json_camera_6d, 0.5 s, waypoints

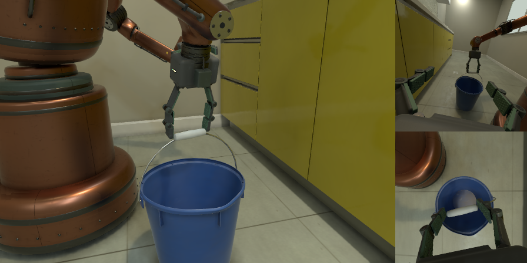R -22 -11 678, -10 85 52, 88 -17 44, 90. L 1 -295 1028, 24 41 -88, -97 20 -17, 138. Camera 612, -3 -95 -32
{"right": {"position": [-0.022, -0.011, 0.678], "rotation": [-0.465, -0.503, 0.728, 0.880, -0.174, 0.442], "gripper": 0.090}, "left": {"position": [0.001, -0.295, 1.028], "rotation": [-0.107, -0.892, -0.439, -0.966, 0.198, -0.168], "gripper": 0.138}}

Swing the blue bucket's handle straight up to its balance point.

{"right": {"position": [-0.022, -0.010, 0.676], "rotation": [-0.465, -0.503, 0.729, 0.880, -0.173, 0.442], "gripper": 0.105}, "left": {"position": [0.001, -0.295, 1.028], "rotation": [-0.107, -0.892, -0.439, -0.966, 0.198, -0.168], "gripper": 0.138}}
